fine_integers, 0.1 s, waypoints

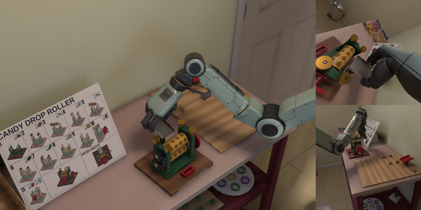R 660 374 165, 32 -3 -95, 7 100 -1, 52, tips 20 20 149, 30 91 150, 8 91 150, -14 52 68. Base. Camera -197 1321 1358, 51 -56 -66, -74 -67 0
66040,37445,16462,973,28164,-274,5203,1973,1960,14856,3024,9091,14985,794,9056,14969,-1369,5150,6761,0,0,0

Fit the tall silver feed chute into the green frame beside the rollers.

66075,37491,14647,1111,28104,-199,3716,2161,4816,14258,2913,7682,14687,753,7551,14569,-1364,5033,6906,-3,0,-9
